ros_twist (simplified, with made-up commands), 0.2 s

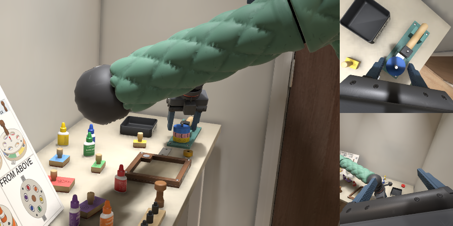R 656 -157 407, 65 76 -7, 72 -59 36, 110. L 747 9 57, 32 -20 -93, -52 -86 0, 64. Base. Camera -376 1158 580, 69 -67 -29, -68 -73 7

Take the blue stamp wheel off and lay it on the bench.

right_twist: {linear: {x: 0.000, y: 0.000, z: 0.000}, angular: {x: 0.00, y: 0.00, z: 0.00}}
right_gripper: {position: 0.110}
left_twist: {linear: {x: 0.000, y: 0.000, z: 0.000}, angular: {x: 0.00, y: 0.00, z: 0.00}}
left_gripper: {position: 0.038}
cmd_vel: {linear: {x: 0.000, y: 0.000}, angular: {z: 0.00}}
